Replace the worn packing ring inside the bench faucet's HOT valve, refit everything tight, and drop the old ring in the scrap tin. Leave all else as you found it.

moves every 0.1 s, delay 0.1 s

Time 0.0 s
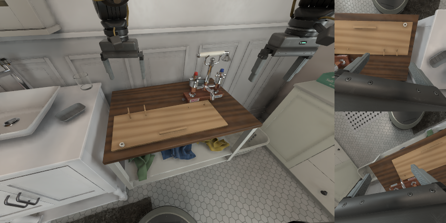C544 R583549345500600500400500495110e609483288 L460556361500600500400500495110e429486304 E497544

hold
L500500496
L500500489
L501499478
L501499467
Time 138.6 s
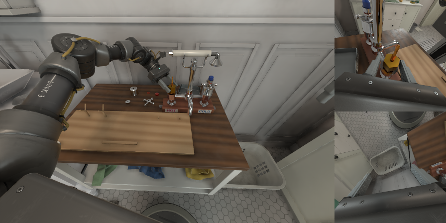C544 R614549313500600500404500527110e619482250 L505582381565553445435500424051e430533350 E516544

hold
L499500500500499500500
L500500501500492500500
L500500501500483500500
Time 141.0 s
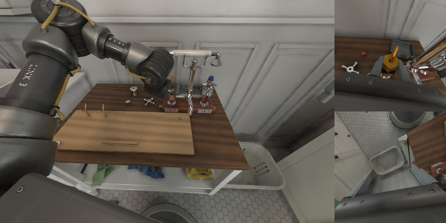C544 R614549313500600500404500527110e619482250 L505582384526554580595500469036e437513344 E516544

hold
hold
L500500500500500500515
hold
hold
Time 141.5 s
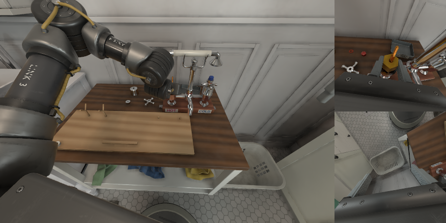C544 R614549313500600500404500527110e619482250 L505582384526554580595500469036e437513344 E516544

hold
L500500499500502500500
L500500499500509500500
L500500499500518500500
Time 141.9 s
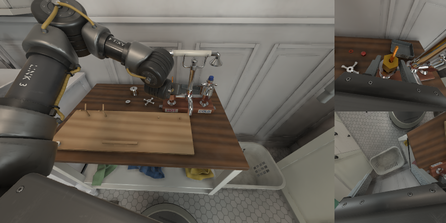C544 R614549313500600500404500527110e619482250 L505582384526554580595500469051e436514344 E516544

L500500500500526500500
L500500500500531500500
R499500500 L501499499500535499500
L502498498500541499500e435540486
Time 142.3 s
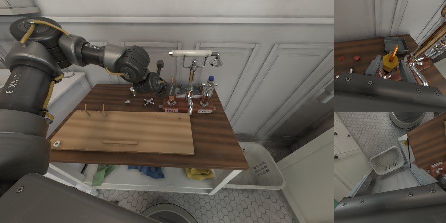C544 R614548313500600500404500527110e620482250 L505583384548555569582500443051e413525345 E516544

L503498498501548499500
L502497497501552498500
L500498497501553498500e496511500
L500499496500553499500
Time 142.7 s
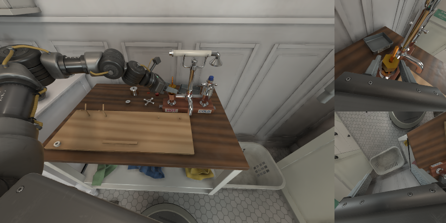C544 R614549313500600500404500527110e620482250 L506582383578555531537500407051e394538340 E516544

L500500496500554499500
L500500496499552499500
L500500496499549499500
L499498496500542500500
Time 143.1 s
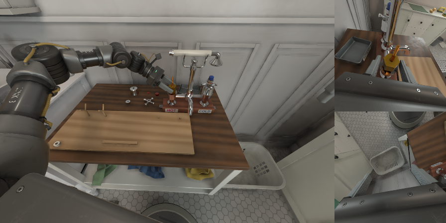C544 R614548313500600500404500527110e619482250 L506582382580553474469500405051e407536346 E516544

L500498497500532500470
L500498498500519501500
L499500498
hold
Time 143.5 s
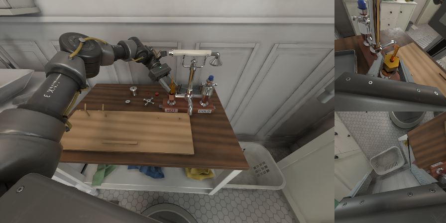C544 R614549313500600500404500527110e619482250 L505582381561553441431500428038e433533350 E516544

L499500501500499500500
L500500501500492500500
L500501502500484500500
L501501502500471500500
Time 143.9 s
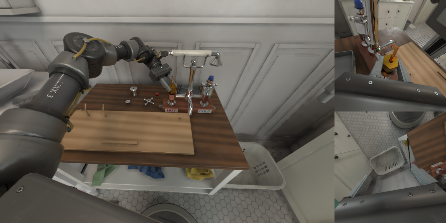C544 R614548313500600500404500527110e619482250 L506582381563553444434500425036e429532350 E516544

L501501503500461500500
L501501504500453501500e416519481
L500501504500449501500e429517478
L499501504500447501500e447509479
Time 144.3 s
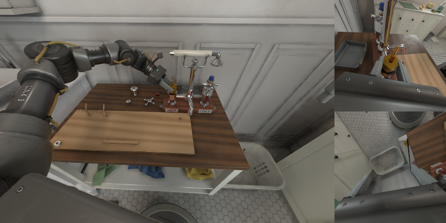C544 R614548313500600500404500527110e620482250 L507582382581553475471500404036e407537346 E516544

L499501504500447501500
L498501504500447501500
L498502503499446501500
L498501502499451501500
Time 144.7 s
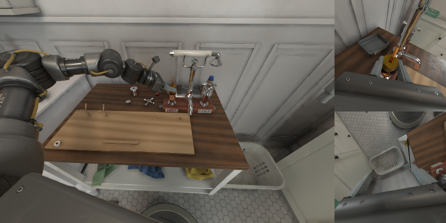C544 R614548313500600500404500527110e620482250 L506582384578553534540500408036e393539341 E516544

R500501501 L498501501499458501500
R499500501 L498501501500464501500
L498501500500470500500
L498500500500474500515e579457495
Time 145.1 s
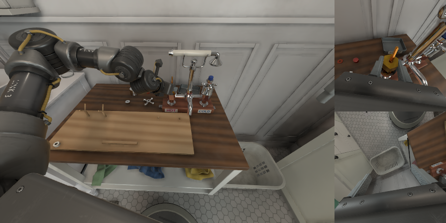C544 R613549313500600500404500527110e619482250 L505582384541553574587500451036e422522346 E516544

L498500500501483500500
L499499499501491500500
L499499500e509493497
R499499500 L499499500500500500500
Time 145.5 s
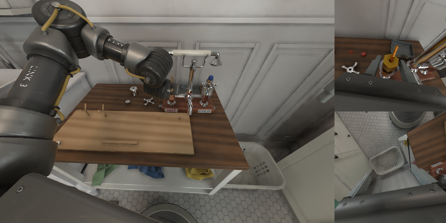C544 R613549313500600500404500527110e619482250 L504582384526553581595500470051e437514344 E516544

L501500500499507500500
L502501498499515500500
L501501499499523500500
L500501499500529500500
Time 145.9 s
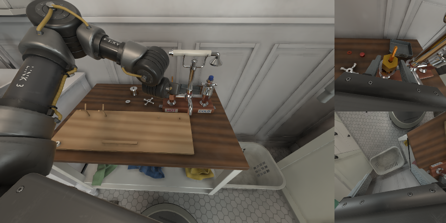C544 R614549313500600500404499527110e619482250 L505582384532554578593500462051e430516345 E516544

L500499499500533499500
L501498499500539499500e427543487
L502497498501545499500
L502497498501551498500
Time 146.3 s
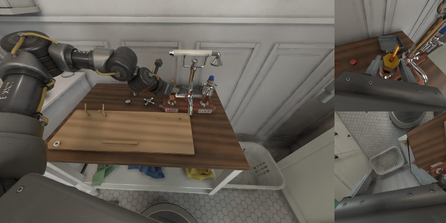C544 R614548313500600500404500527110e620482250 L506582383560555558570500428051e402531343 E516544

L501498497501553498500
L500499497500554498500e510504506
L500499496500554499500
L500500495500552499500
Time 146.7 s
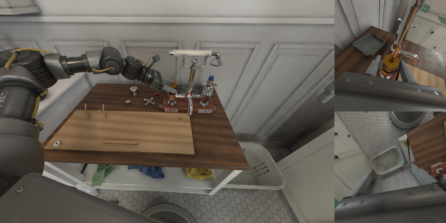C544 R614548313500600500404500527110e620482250 L506582383584554501501500400051e399537343 E516544

L500499495499550499500
L500499496499545499500
L500498497500536500500
L500498497500524501470
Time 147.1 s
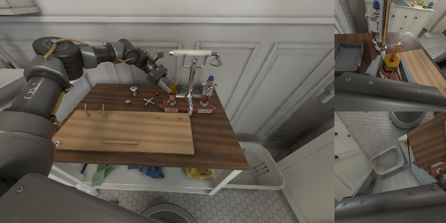C544 R614548313500600500404500527110e619482250 L506582382569553450442500419051e428533350 E516544

L499499497500512501500
hold
hold
hold
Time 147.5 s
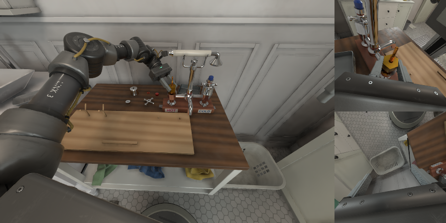C544 R614548313500600500404500527110e619482250 L506582381560553440430500429036e435532350 E516544

hold
L500501501500496500500
L500501502500488500500
L501501502500476500500
L501501503500464500500
